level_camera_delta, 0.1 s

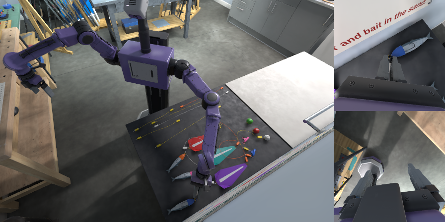R -702 661 611, 0 100 0, -96 0 28, 94. L 159 903 124, -15 81 -56, -97 0 26, 11. Base. Camera 934, 0 81 59, 100 -1 0

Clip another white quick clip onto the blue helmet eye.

L498511497500500500489 B500500500
